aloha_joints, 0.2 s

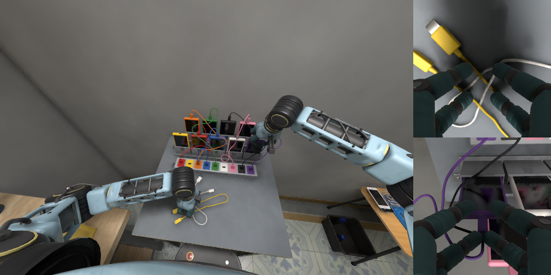R joints 74 45 -75 106 62 -85 -32, 536 -164 184, 36 0 -93, -1 100 0, 15, tips 19 -16 131, 19 15 131, -19 8 128, -19 -7 128. L joints 29 39 -68 127 42 -98 -117, 290 99 20, 0 0 -100, 98 -20 0, 20, tips 19 18 131, 19 -18 131, -19 -18 132, -19 18 131. Torso joints 745. Base. Camera 127 11 623, 66 8 -74, 13 -99 0
[0.513, 0.675, -1.192, 2.211, 0.725, -1.716, -2.037, 0.17, 0.019, 0.018, 0.131, 0.019, -0.018, 0.131, -0.019, -0.018, 0.132, -0.019, 0.018, 0.131, 1.286, 0.783, -1.306, 1.847, 1.082, -1.487, -0.554, 0.13, 0.019, -0.016, 0.131, 0.019, 0.015, 0.131, -0.019, 0.008, 0.128, -0.019, -0.007, 0.128, 0.745, 0.000, 0.000, 0.000]

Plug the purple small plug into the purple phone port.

[0.541, 0.682, -1.172, 2.257, 0.754, -1.746, -2.053, 0.17, 0.019, 0.018, 0.131, 0.019, -0.018, 0.131, -0.019, -0.017, 0.131, -0.019, 0.017, 0.131, 1.286, 0.775, -1.309, 1.839, 1.086, -1.491, -0.554, 0.18, 0.019, -0.019, 0.131, 0.019, 0.018, 0.131, -0.019, 0.013, 0.129, -0.019, -0.013, 0.129, 0.744, 0.000, 0.000, 0.000]
